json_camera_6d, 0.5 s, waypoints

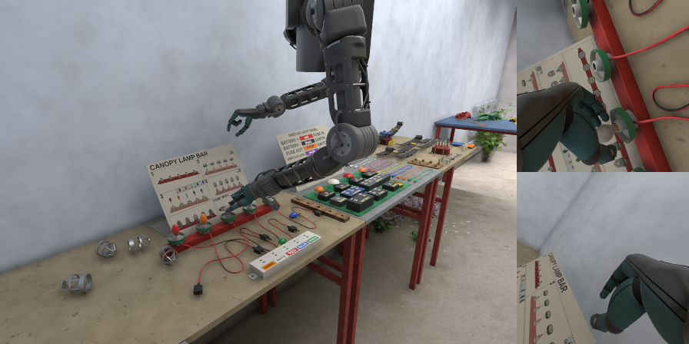R -109 -179 1340, -55 82 15, -80 -47 -36, 16, tips 15 25 125, 15 69 126, 7 44 74, -10 40 66. L -109 139 1163, -85 52 8, -2 11 -99, 38, tips 15 -20 124, 24 -73 125, 6 -74 125, -10 -41 64. Base. Camera 588, -2 -95 -32
{"right": {"position": [-0.109, -0.179, 1.340], "rotation": [0.227, 0.318, -0.921, -0.805, -0.471, -0.361], "gripper": 0.016, "thumb": [0.015, 0.025, 0.125], "index": [0.015, 0.069, 0.126], "middle": [0.007, 0.044, 0.074], "ring": [-0.010, 0.040, 0.066]}, "left": {"position": [-0.109, 0.139, 1.163], "rotation": [0.530, 0.844, 0.084, -0.020, 0.112, -0.994], "gripper": 0.038, "thumb": [0.015, -0.020, 0.124], "index": [0.024, -0.073, 0.125], "middle": [0.006, -0.074, 0.125], "ring": [-0.010, -0.041, 0.064]}, "base": [0.000, 0.000, 0.000]}

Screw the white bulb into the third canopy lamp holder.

{"right": {"position": [-0.109, -0.179, 1.340], "rotation": [0.227, 0.318, -0.921, -0.805, -0.471, -0.361], "gripper": 0.016, "thumb": [0.015, 0.024, 0.124], "index": [0.015, 0.068, 0.125], "middle": [0.007, 0.044, 0.074], "ring": [-0.010, 0.040, 0.066]}, "left": {"position": [-0.113, 0.139, 1.164], "rotation": [0.778, 0.597, 0.198, 0.231, 0.021, -0.973], "gripper": 0.039, "thumb": [0.015, -0.020, 0.124], "index": [0.024, -0.074, 0.125], "middle": [0.006, -0.074, 0.125], "ring": [-0.010, -0.040, 0.066]}, "base": [0.000, 0.000, 0.000]}
